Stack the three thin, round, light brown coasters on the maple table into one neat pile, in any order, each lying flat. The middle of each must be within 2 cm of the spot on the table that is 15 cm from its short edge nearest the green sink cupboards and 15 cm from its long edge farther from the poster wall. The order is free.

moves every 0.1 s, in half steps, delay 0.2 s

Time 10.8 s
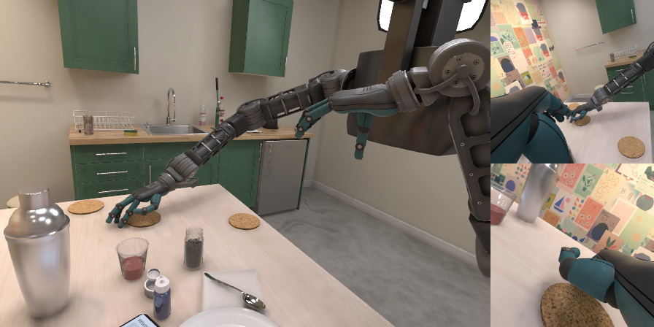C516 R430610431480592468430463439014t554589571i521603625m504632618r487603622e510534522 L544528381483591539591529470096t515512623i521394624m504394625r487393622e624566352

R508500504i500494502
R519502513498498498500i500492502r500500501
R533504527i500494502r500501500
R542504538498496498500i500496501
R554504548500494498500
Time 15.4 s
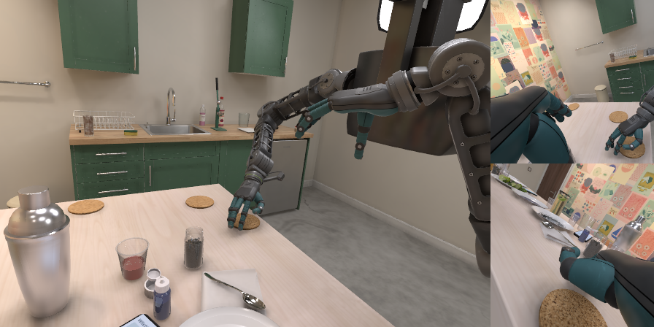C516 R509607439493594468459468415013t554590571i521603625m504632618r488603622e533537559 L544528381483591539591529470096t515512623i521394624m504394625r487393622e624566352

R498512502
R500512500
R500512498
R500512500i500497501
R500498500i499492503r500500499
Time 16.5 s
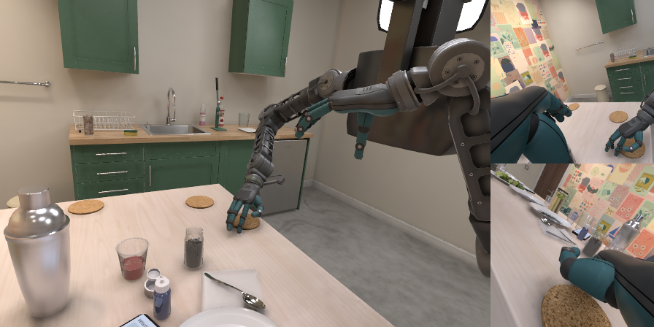C516 R508610439492594467459467415011t554590571i520600626m504632618r488603622e535539559 L544528381483591539591529470096t515512623i521394624m504394625r487393622e624566352

R509504518i501500500
R517504535i501502499
R526502551i502505498
R528502559502502498500i501507498
R530502559i500508497
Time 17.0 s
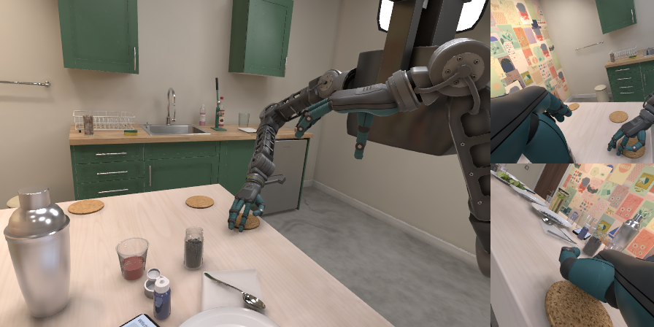C516 R510610443492594467459467415012t554590571i521602625m504632618r488603622e538536563 L544527381483591539591530470096t515512623i521394624m504394625r487393622e624566352

R526500549500502500500i499508497
R521500537i499501499r500499499
R513492523i499497501r499498499
R504476508i500495502r500499500
R498454500r500501500
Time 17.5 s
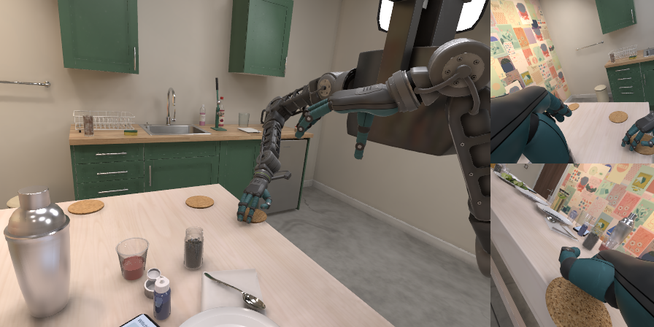C516 R517610456492594468458467415015t554590571i521608623m504632618r488603621e544529571 L544528381483591539591530470096t515512623i521394624m504394625r487393622e624566352

R496432498
R498430500
R500458500
hold
hold
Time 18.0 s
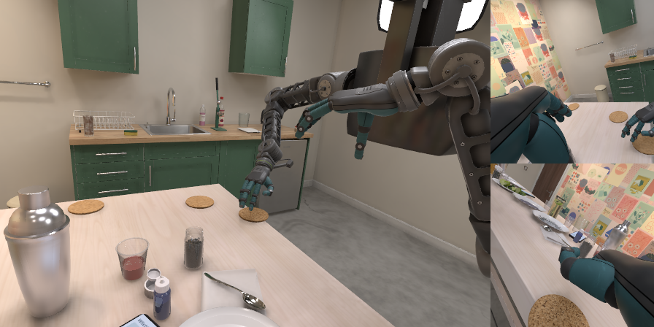C516 R516596456492594468458467415013t554590571i521604625m504632618r487603621e540517572 L544527381483591539591530470096t515512623i521394624m504394625r487393622e624566352

hold
hold
R508500508496504506500t504496504i500497501m500485506r500495500
R515500515489508514500t511482519i500488500m500462507r500487500
R523498517485510517500t503463535i500489500r500487500
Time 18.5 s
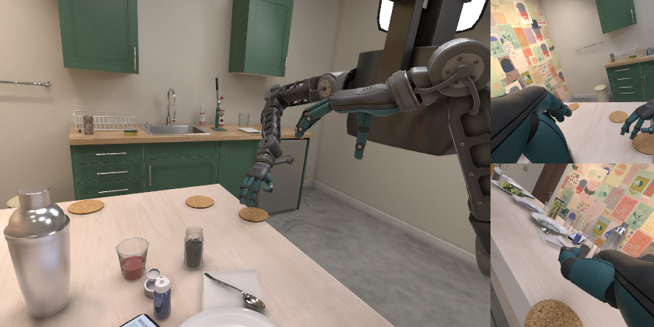C516 R517596456491594468458467416013t554589571i521604625m504631618r487603621e540517573 L544527381483591539591529470096t515512623i521394624m504394625r487393622e624566352

R523498515481512519500t478448543i500491499m500481501r500487500
R523498515477512523500t452448533i500489500m500488500r500487500
R525498517477514525500i500488500m500488500r500487500
R525500519477514525500t476477504i500488500m500488500r500495500
R521502517477514525500t493485500i500495500m500488500r500495500
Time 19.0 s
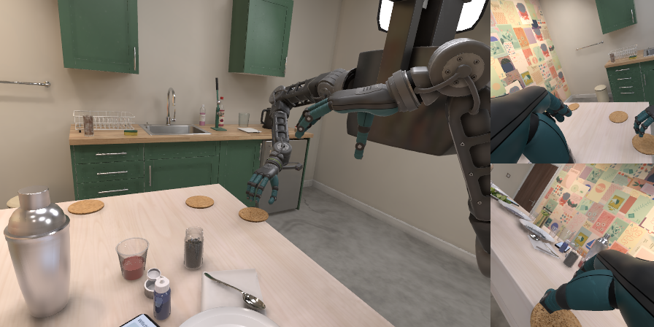C516 R522596460472585456457448426044t529528623i521585626m504590625r487581621e551521577 L544527381483591539591530470096t515512623i521394624m504394625r487393622e624566352

R521506517477514525500t498491500i500495500m500494500
R521510515479514525500t499500500m500495500
R521512513479514525500i500499500m500499500
R518516511477514525500t501510499i500493499m500495499
R516522511477512525500t500504500i500499500m500498500
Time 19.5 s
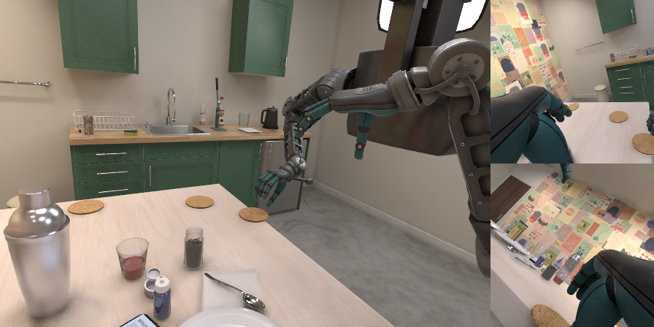C516 R527597464449567446462427443048t515513625i521575625m504576625r487574621e567532578 L544528381483591539591529470096t515512623i521394624m504394625r487393622e624566352

R514530509479512525500t500505499i500498500
R510532504479514523500t500501500i500503500
R506536500481512521500
R504534500485510515500
R500522500492504510500
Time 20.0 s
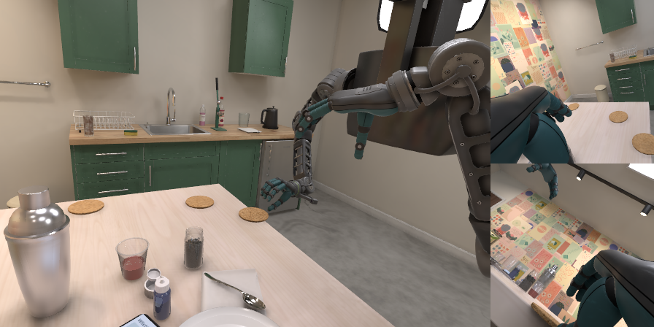C516 R529603466430543443475410463039t515520624i521573625m504574625r487574621e578548571 L544528381483591539591529470096t515512623i521394624m504394625r487393622e624565352

R500508500
hold
hold
R492502494t500505500i500496500m500495500r500496500
R483502487502502498500
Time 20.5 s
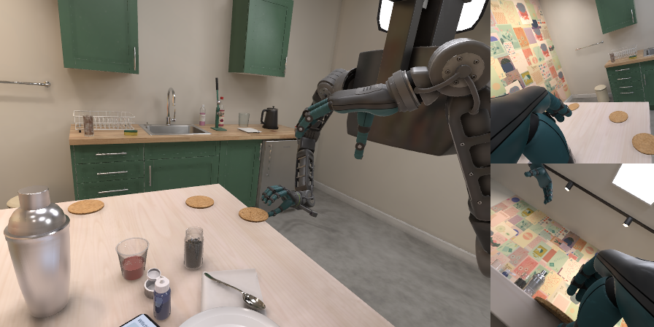C516 R530606466426536443479407469040t515519624i521574625m504574625r487574621e579552568 L544528381483591539591529470096t515512623i521394624m504394625r487393622e624566352

R477500481t500505500i500496500m500495500r500496500
R477500479t500504500i500496500m500495500r500496500
R479500483t500504500i500496500m500495500r500496500
R483500487t500504500i500496500m500495500r500496500
R490500494t500504500i500496500m500495500r500496500
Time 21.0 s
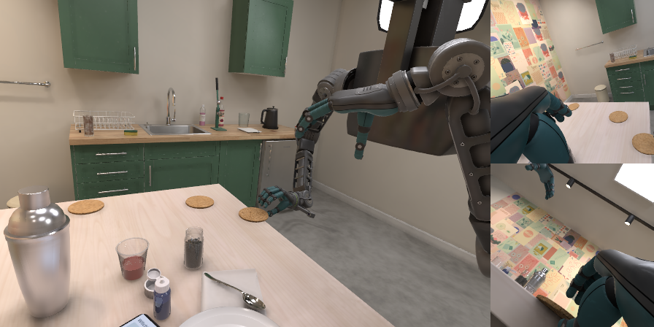C516 R525607463426537444478408468027t515526624i521568625m504567625r488568621e578554566 L544528381483591539591529470096t515512623i521394624m504394625r487393622e624566352

Rt500504500i500496500m500495500r500496500
R500494498t500504500i500496500m500495500r500496500
R500484498t500504500i500496500m500495500r500496500
R498476498t500504500i500496500m500495500r500496500
R494468498t500504500i500496500m500495500r500496500
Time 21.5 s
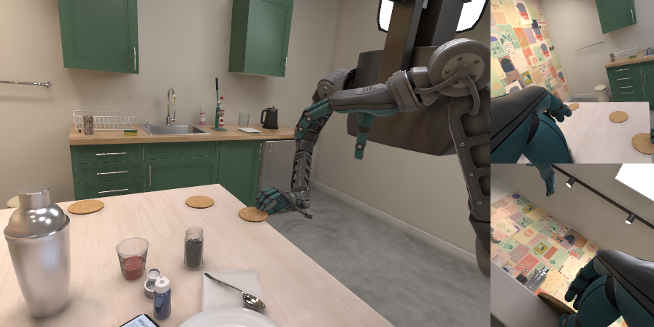C516 R523606461426537444478408468014t515532624i521562625m504559625r488562621e578554566 L544528381483591539591529470096t515512623i521394624m504394625r487393622e624566352

R488454496500502500500t500505500i500496500m500495500r500496500e501484514
R480440491502504498500t499505500i500496500m500496500r500496500e503480516
R469426487502508496500t499500500i500495500r500496500e503480516
R456418488502512494500t500503499i500499500m500498499r500493500e503482514
R432436501504514494500t501508497i500498498m500497498e502490508
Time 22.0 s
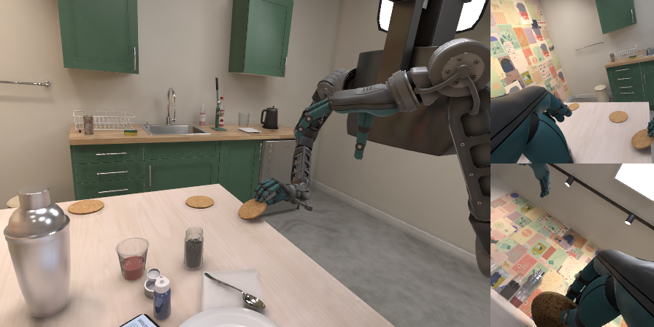C516 R520594460425538445477408468003t515536625i521557626m504553626r488555621e578550569 L544527381483591539591529470096t515512623i521394624m504394625r487393622e624565352

R411462516506516492500t501513496i500496498m500497498
R397486528504518492500t501513496m501496498
R397496532504520492500i499494498
R397502532504520492500r500499500
R397504532506518492500t500510496
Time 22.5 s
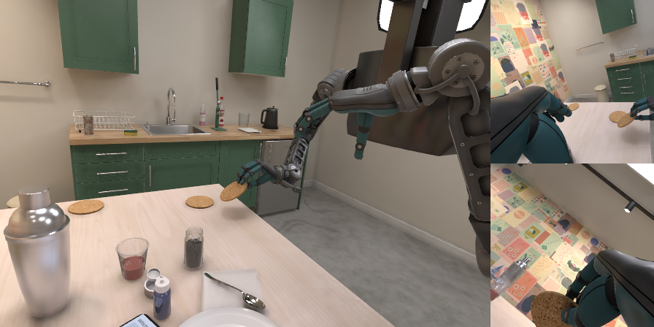C516 R499583463422545457466411469002t516538624i521557625m504553626r487550622e576549570 L544528381483591539591530470096t515512623i521394624m504394625r487393622e624566352

R403508532504516492500
R415510529504512494500
R439518522502508496500
R461522512
R484518505
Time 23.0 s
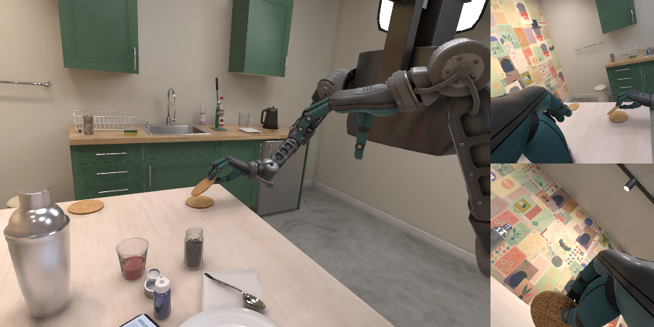C516 R475585472420551470457415470001t516538624i520556625m505552626r487549622e571553566 L544528381483591539591529470096t515512623i521394624m504394625r487393622e624566352

R496508502
hold
hold
R500514502
R504528502
R510538504500500502500
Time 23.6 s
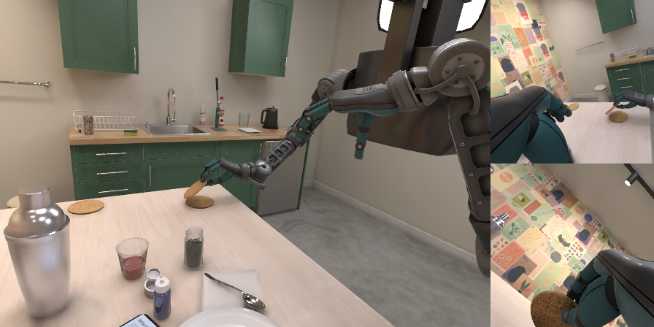C516 R472588473420552471456415471001t516538624i520556625m505552626r487549622e571554565 L544528381483591539591529470096t515512623i521394624m504394625r487393622e624566352

R516538507
R516532507
R514524505
R508514502
hold
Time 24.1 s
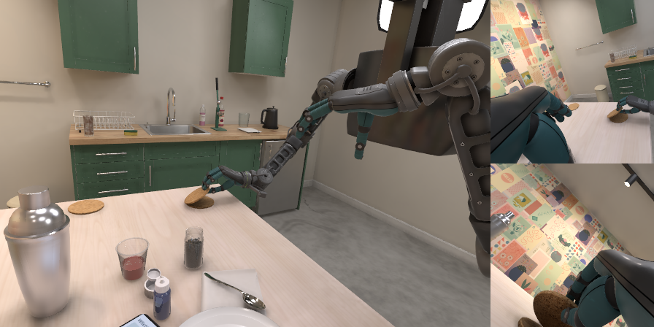C516 R474596474419551471457415471001t516538624i520556625m505552626r487549622e571556564 L544528381483591539591529470096t515512623i521394624m504394625r487393622e624566352

hold
hold
R500502500t500506498i500498499m500498499
R500504500500498498500t499500500i500499500m500499500
R500506500t500498500i500502500m500502500r500502500
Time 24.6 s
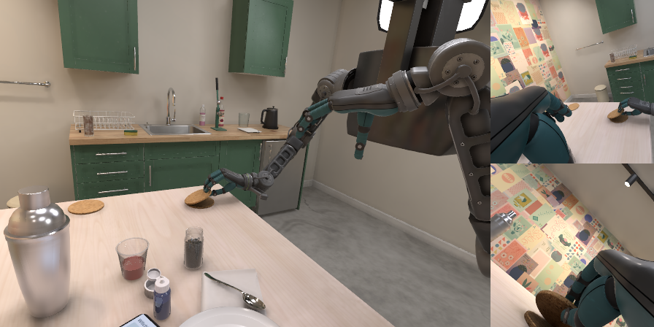C516 R475598474419551471457415471002t516537624i520555625m505552625r487549622e572556564 L544528381483591539591529470096t515512623i521394624m504394625r487393622e624566352

R502506500t500497500i500505500m500505500r500505500
R504506500t500495500i500507500m500511500r500508500
R506504502i500504501m500509500r500512500
R514502507m500504500r500509500
R522500509
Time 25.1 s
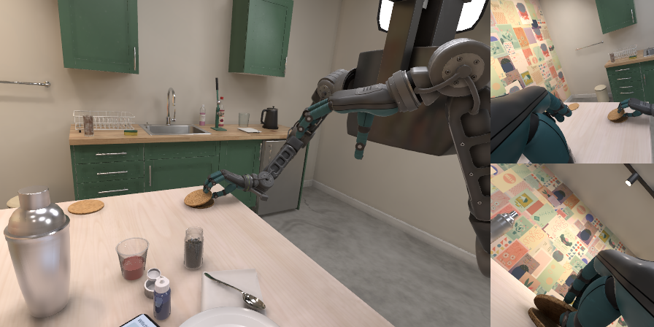C516 R476599475420552470456415470016t515531625i520562625m504562626r487558622e571556564 L544528381483591539591529470096t515512623i521394624m504394625r487393622e624566352

R530496511
R531490513
R528472511502502492500t499501500
R520454509505502484500
R512436504509500478500
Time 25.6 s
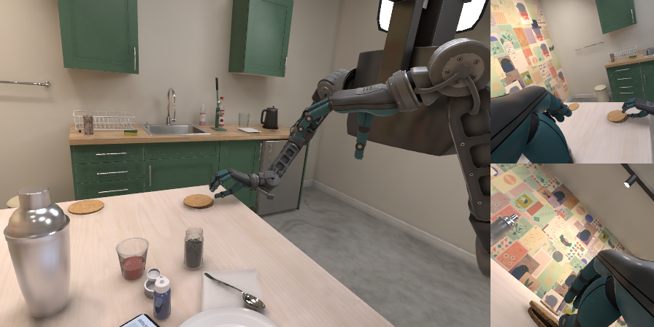C516 R483597477421553471455416470017t515530625i520562626m504562625r487563622e575551568 L544528381483591539591530470096t515512623i521394624m504394625r487393622e624566352

R508434504509500476500t500501500
R506454500507500484500
hold
hold
hold
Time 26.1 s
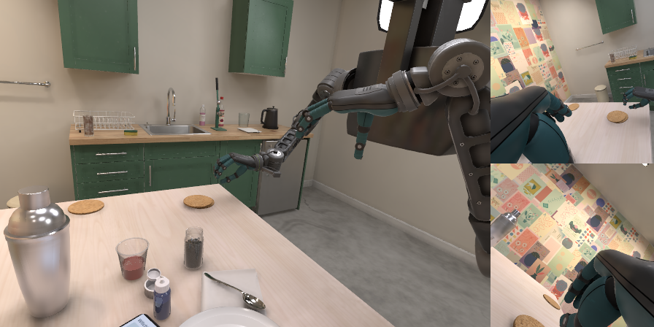C516 R485585478429566474443425466015t515532625i520562626m504562625r487563622e576543574 L544528381483591539591530470096t515512623i521394624m504394625r487393622e624566352

Rt507506501i501508500m500508500r500509500
Rt517528489i500510500m500511500r501513501
Rt516539478i500519502m500515503r501518503
Rt511537474i499519501m500519503r501518501
Rt504526473i500516500m500519502r500519500
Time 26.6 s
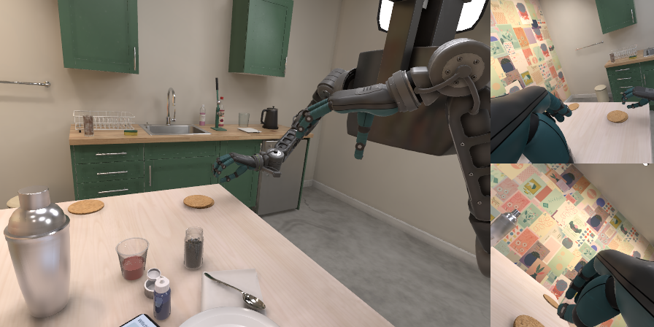C516 R485585478429566474443425466006t527549620i521570626m504571626r488573622e576543574 L544528381483591539591529470096t515512623i521394624m504394625r487393622e624566352

Rt502514481i500512499m500519500r499518498
Ri500508500m500519499r499514498
Rt503501495i500505500m500519497
Rt511501494i500505500m500519496
Rt512503492i501506499m500519494
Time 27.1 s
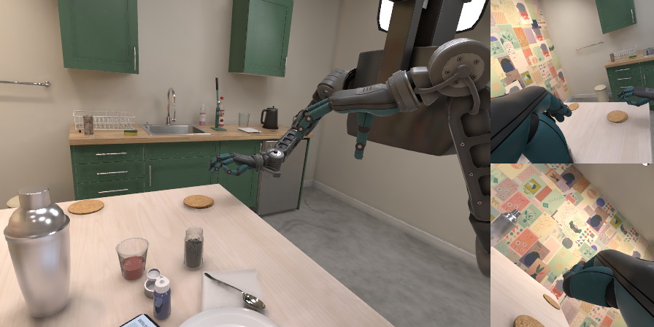C516 R485585478429566474443425466002t536583587i520594627m504605627r487602622e576543574 L544528381483591539591529470096t515512623i521394624m504394625r487393622e624566352

Rt511503491i501507498m500518493
Rt507503492m500513494
B501500500
Rt502502497m500503499 B509500501
Rt501501497 B523500501
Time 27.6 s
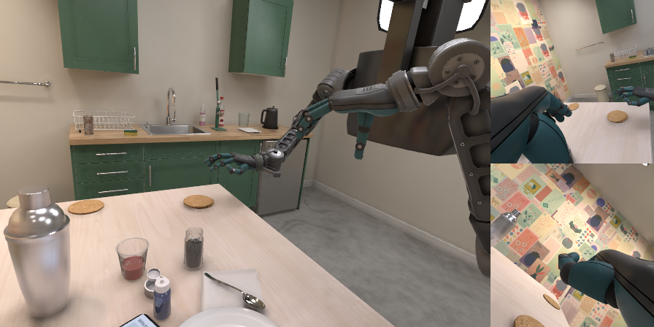C516 R485585478429566474443425466015t552587575i521603625m504630619r487603622e576543574 L544528381483591539591529470096t515512623i521394624m504394625r487393622e624566352

Rt501501497 B539501502
Rt501501497 B551501503
B558500504
Rt499500499 B559499504
Rt499500500 B553500503
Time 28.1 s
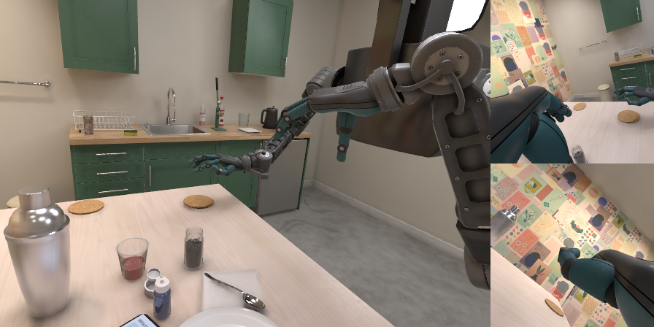C516 R468585467429566473443425466013t553589571i521603625m504632619r487603622e558543564 L528528370483591539591530471096t515512623i521394624m504394625r487393622e608566342

Rt501500501 B541500502
B526500502
Rt501500500
hold
hold
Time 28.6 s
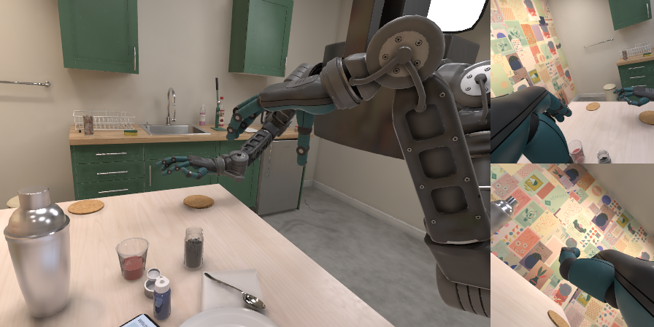C516 R451585456429565473444425465013t554589571i521603625m504632619r487603622e541543554 L512527360483591539591530472096t515512623i521394624m504394625r487393622e593566333

hold
hold
hold
hold
R476502497500504496500
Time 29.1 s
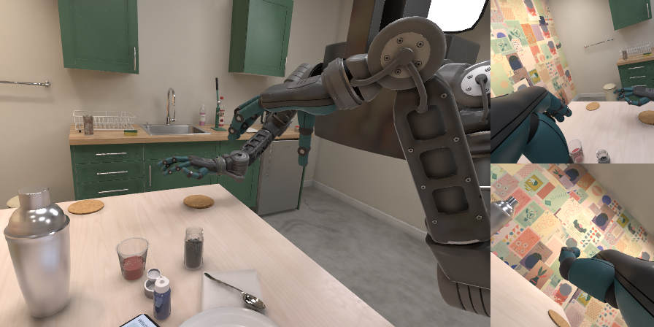C516 R452585457430566473444425465013t554589571i521603625m504632619r487603622e541543554 L513528360483591539591529472096t515512623i521394624m504394625r487393622e593566333

R448506492498510494500
R420508487496518490500e451538466
R407512484497524484500e438542455
R399512484497526482500e430542447
R399510484495528480500e433544437
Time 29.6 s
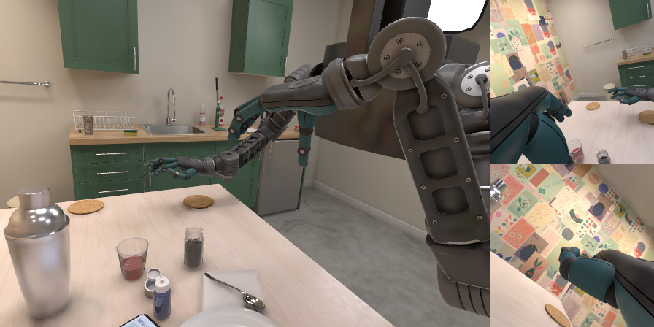C516 R441587455431569478437428472013t554589571i521603625m504632619r487603622e536548550 L513528360483591539591529472096t515512623i521394624m504394625r487393622e593566333

R403510484495530480500e437542431
R405510484495532480500e439540423
R404510486495532480500
R404508486495532480500
R402508486495532480500
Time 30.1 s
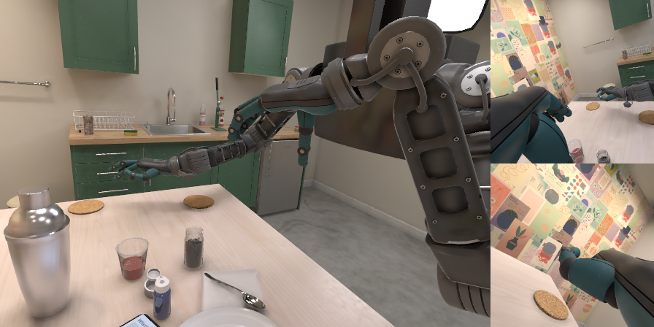C516 R413591452442581492419441497013t554589571i521603625m504632619r487603622e516560529 L513528360483591539591529472096t515512623i521394624m504394625r487393622e593565333

R401510484495530480500
R394516486495530480500e430498393
R392522488495530482500e428486389
R404538488497526486500e438480393
R424554491498520490500
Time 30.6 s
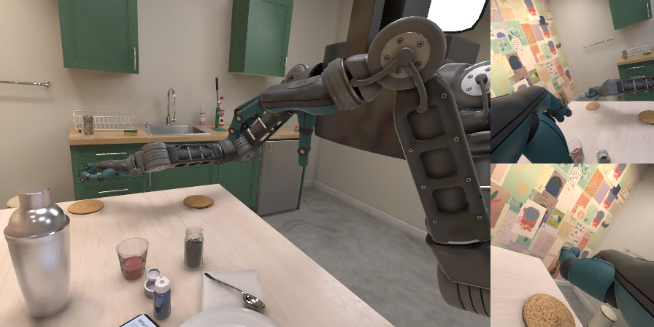C516 R387595448457590501412458523013t554589571i521603625m504632619r487603622e499563502 L513528360483591539591529472096t515512623i521394624m504394625r487393622e593566333

R456560496
R482552501500504500500
R498534504
hold
hold
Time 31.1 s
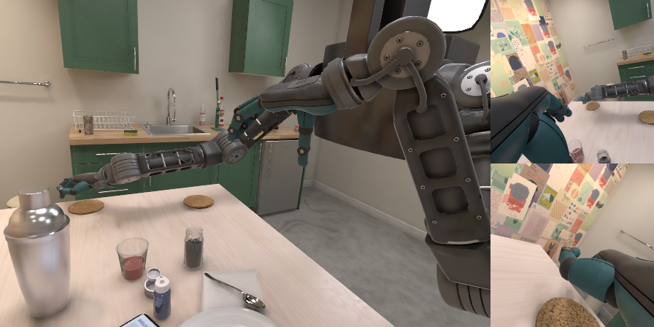C516 R377607447462592504413463531014t554589571i521603625m504632619r487603622e493560488 L513528360483591539591529472096t515512623i521394624m504394625r487393622e593566333

hold
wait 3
R500500502
hold
hold
hold
